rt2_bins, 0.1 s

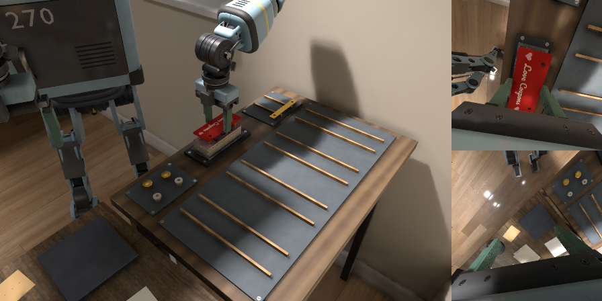R 425 -80 255, 0 0 -100, 0 100 0, 110. L 230 332 72, 0 1 -100, 87 50 1, 57. Base. Camera 976 110 627, -73 24 -64, 32 95 -2

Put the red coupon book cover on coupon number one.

0 128 128 128 128 128 128 0 128 128 126 128 128 128 136 128 128 128
